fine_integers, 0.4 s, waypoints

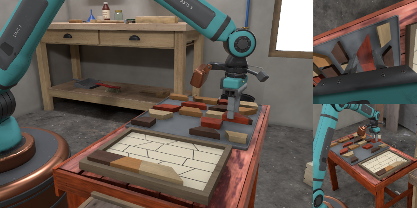R 852 267 627, 0 -1 -100, -16 -99 0, 42. Camera 939 -603 926, -36 88 -30, 93 38 -1
85202,26661,62726,31268,-2481,9,4197

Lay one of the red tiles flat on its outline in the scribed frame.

84141,17045,64894,27820,-14527,-51,3204
